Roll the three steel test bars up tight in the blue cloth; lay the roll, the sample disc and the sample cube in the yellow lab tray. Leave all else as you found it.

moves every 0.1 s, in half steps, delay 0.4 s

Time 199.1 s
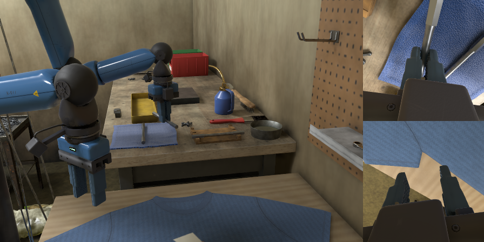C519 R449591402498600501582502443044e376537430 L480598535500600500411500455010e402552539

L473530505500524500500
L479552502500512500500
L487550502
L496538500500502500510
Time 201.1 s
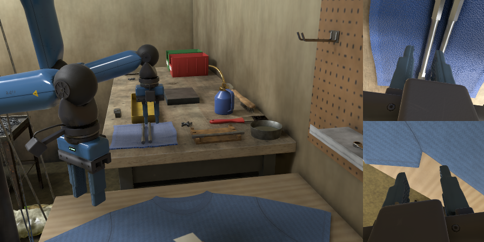C519 R449591402498600501582502443044e376537430 L470598536500600500401500488027e391553540

L546498486500462500500
L548500485500462500500
L549500487500462500500
L547498487500462500500
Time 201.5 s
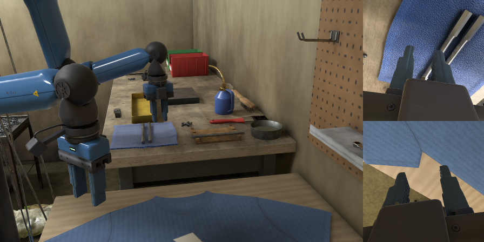C519 R449591402498600501582502443044e376537430 L478597534500600500408500461027e398552539

L546498486499462498500
L548498485499464498500
L548498485500464500500
L546498486500462500500
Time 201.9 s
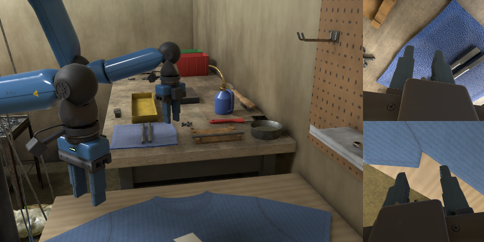C519 R449591402498600501582502443044e376537430 L489597531500600500423500436027e409550538

L547498487500462500500
L549498487500462500500
L546498486500462500500
L546498486499464498500
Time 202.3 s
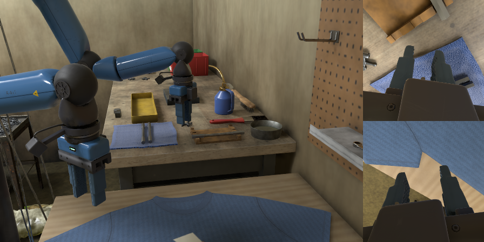C519 R449591402498600501582502443044e376537430 L499597528500600500444500417027e419547536

L547498487499464498500
L549498487500462500500
L548498485500462500500
L546498486500464500500
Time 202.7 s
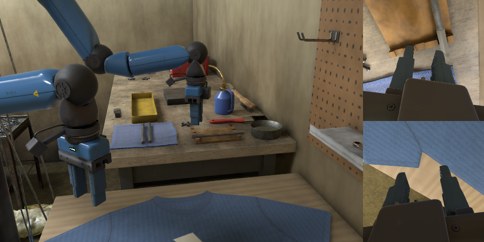C519 R449591402498600501582502443044e376537430 L510597525499600500471500404027e430542535

L543498487499466498500
L533498490501474497500
L521498494502482499500
L510498497
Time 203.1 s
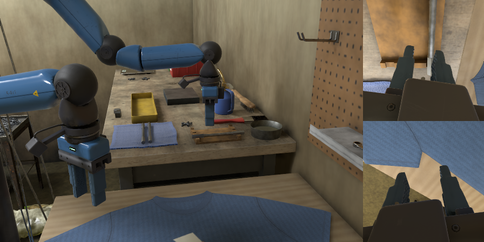C519 R449591402498600501582502443044e376537430 L521597521499600500499500400027e440535533

hold
hold
L500518500
L501538502500502500500
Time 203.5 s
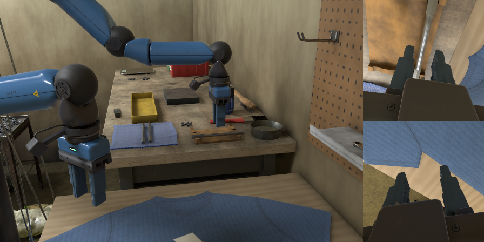C519 R449591402498600501582502443044e376537430 L527596520500600500517500401027e448528531

L503544501
L503542501499504498473
L502528499
L500510500
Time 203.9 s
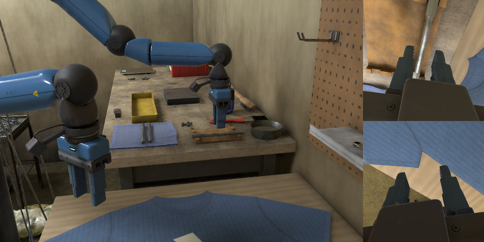C519 R449591402498600501582502443044e376537430 L527599520500600500516500401027e449527531

L500502500500500500500
hold
hold
hold
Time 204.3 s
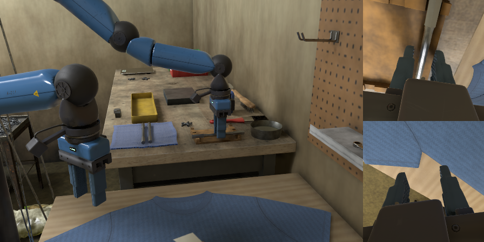C519 R449591402498600501582502443044e376537430 L528607520500600500514500401027e452524530

hold
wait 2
L498482501
L496464502
L487454504
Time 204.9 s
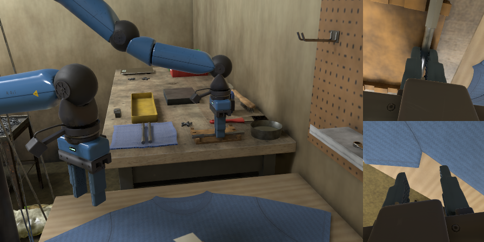C519 R449591402498600501582502443044e376537430 L528607520500600500514500401010e452523530

L473454509500504500500
L471470510500518500500
L475488508500532500500
L473496509501536502500
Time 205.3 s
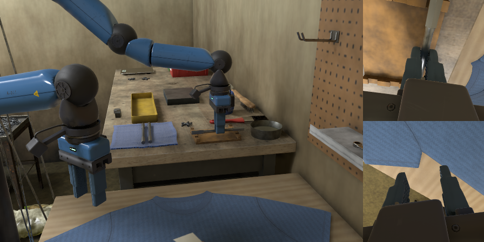C519 R449591402498600501582502443044e376537430 L527602520500600500514500401010e450526531

L465500511501536502500
L460500513500538500500
L456500515500538500500
L454500514500538500500
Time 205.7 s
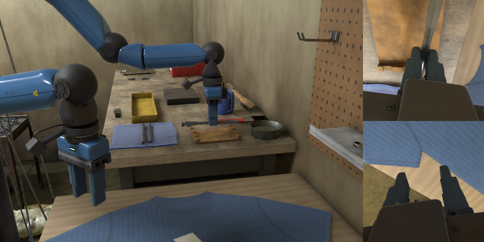C519 R449591402498600501582502443044e376537430 L521597522501600500498500400010e443533532

L454500514500538500500
L456500515500536500500
L456500515500536500500
L456502515501536502500
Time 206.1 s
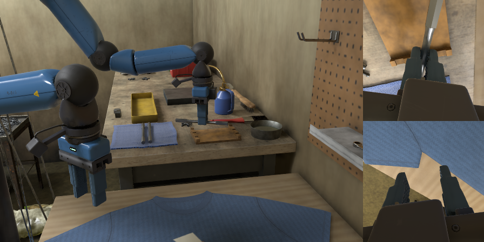C519 R449591402498600501582502443044e376537430 L513597525500600500469500405010e434539534

L456502515501538502500
L456500515500538500500
L455498513500536500500
L455500513500536500500
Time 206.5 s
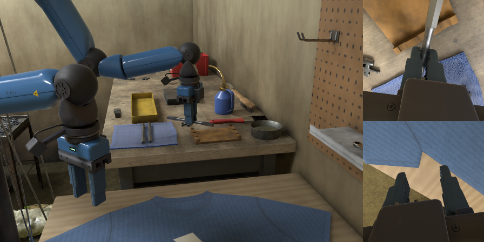C519 R449591402498600501582502443044e376537430 L503597528501600500444500417010e424545536

L456500515500538500500
L456500515500538500500
L456500515501538502500
L456500515501536502500
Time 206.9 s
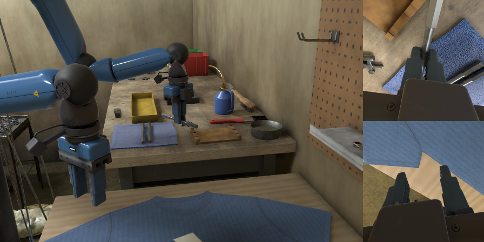C519 R449591402498600501582502443044e376537430 L493597531501600500423500437010e415548537

L456500515500536500500
L462502513500538500500
L467506510500536500500
L473530509500522500500
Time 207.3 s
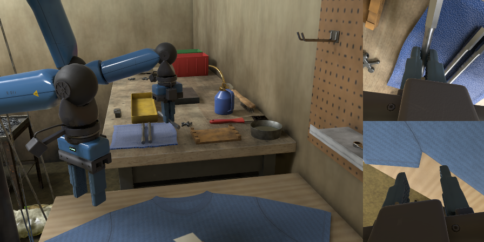C519 R449591402498600501582502443044e376537430 L484598534500600500408500462010e406551539

L479552506500510500500
L488550504500504500500
L496538502500502500510
L500520500500500500505
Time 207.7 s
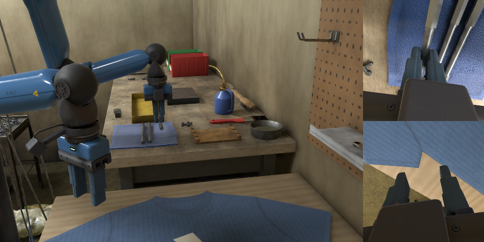C519 R449591402498600501582502443044e376537430 L476599537500600500401500487010e397553540

L500506500
L500500500
hold
hold
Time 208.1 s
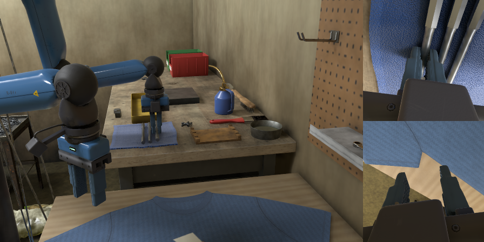C519 R449591402498600501582502443044e376537430 L473610538500600500400500490010e393553540

hold
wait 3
L500488500
L500472500
L500452500
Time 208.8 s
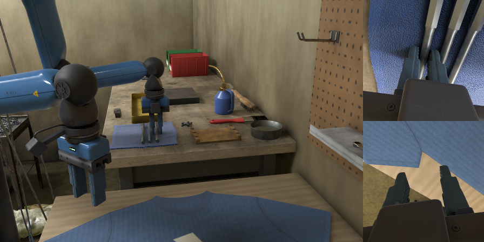C519 R449591402498600501582502443044e376537430 L473610538500600500400500490015e393553540

L500440500
L500448500
L500464500
L500482500
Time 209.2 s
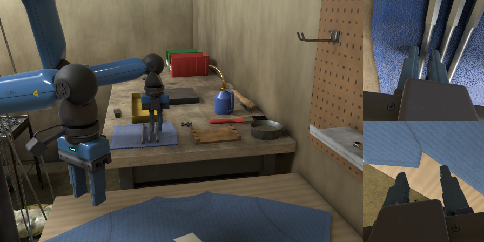C519 R449591402498600501582502443044e376537430 L473606538500600500400500490015e394553540

hold
hold
hold
hold
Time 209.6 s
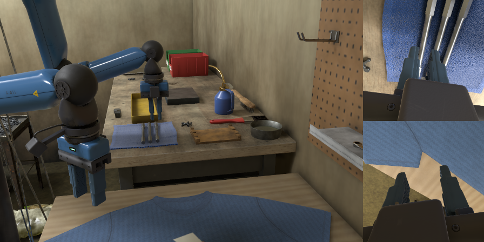C519 R449591402498600501582502443044e376537430 L474596538500600500400500490015e395553540

B500501503
B499502511
B499504523
B498507535
B497509546
B496511556
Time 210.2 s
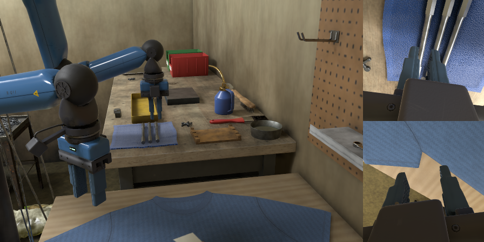C519 R449591403498600501582502443044e376537431 L473596538500600500401500490015e395553540

B496512564
B496513569
B495514573
B495514576
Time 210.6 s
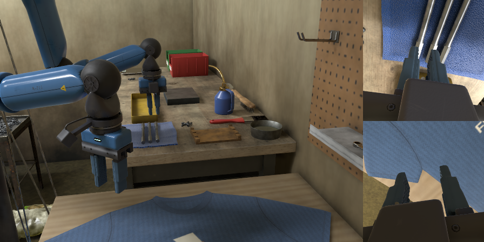C519 R460591416498600501587502451044e384537437 L470596554500600500402500480015e392553548

B495514575
B496513574
B496513570
B496512564
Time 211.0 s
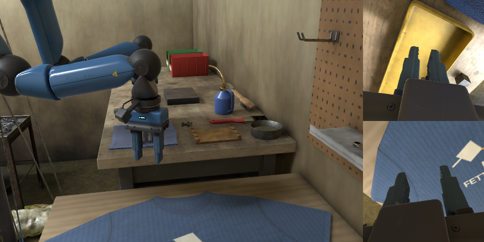C519 R477591450498600500596502471044e398537454 L459596586500600500408500460015e383553564

B496511555
B497509546
B498507536
B499504525
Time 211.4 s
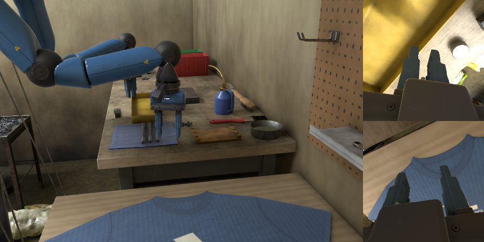C519 R487591489498600500600502493044e410537475 L439596617500600500420500440015e370553579

B499502513
hold
hold
hold
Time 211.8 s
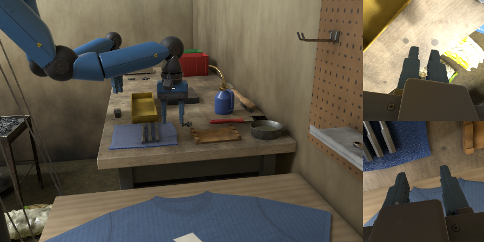C519 R489591515498600499600502508044e414537490 L422596635500600499429500429015e360553586

hold
hold
L502500499500500500516
L511500486500504500500
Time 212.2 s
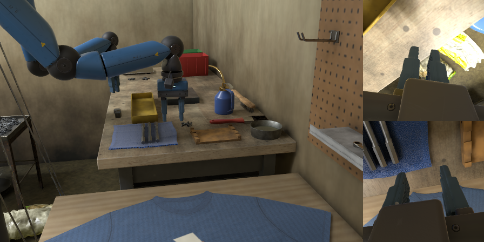C519 R489591518498600499599502510044e415537492 L419596637500600500431500428015e358553587

L523502470500508500500
L543504447500514500500
L560504427500518500500
L569506418500520500500
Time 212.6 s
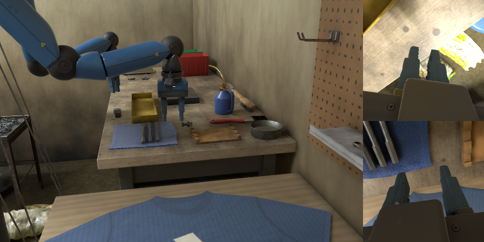C519 R489591518498600500599502510044e415537492 L419596637500600500431500428015e359553587

L571506418498520501500
L570506416498522501500
L570504416499522498500
L570504416499520498500
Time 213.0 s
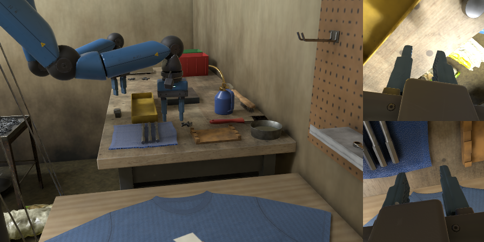C519 R489591518498600500599502510044e415537492 L428597626500600500424500435031e360553587

L571506415498520501500
L571506415498522501500
L572504417499522498500
L571504418499522498500
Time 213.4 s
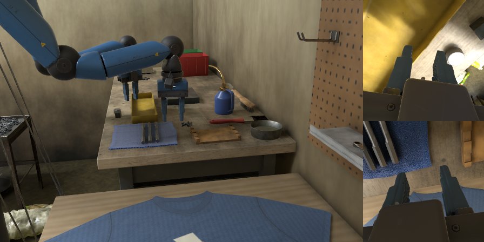C519 R489591518498600499599502510044e415537492 L444598608499600500415499448031e368552586

L570506416498522501500
L570506416498520501500
R500502500500500500487 L571504418499520498500
R502522508 L569504418499522498500
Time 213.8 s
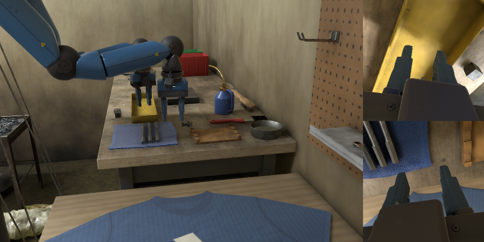C519 R489591518498600500599502510044e415537492 L460600589499600500407499462031e381548583

R503540514 L564504423499520498500
R505548518 L551502441499514498500
R506546517 L532502461498510501500
R504528512 L514500484
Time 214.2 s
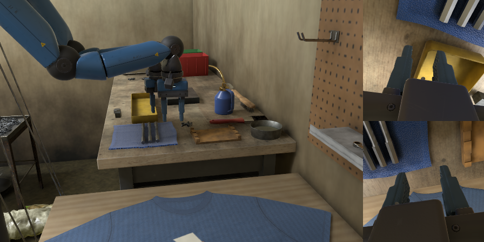C519 R489591518498600499599502510044e415537492 L475601571498600500403498478031e396541578

L503498496499502498500
hold
hold
hold
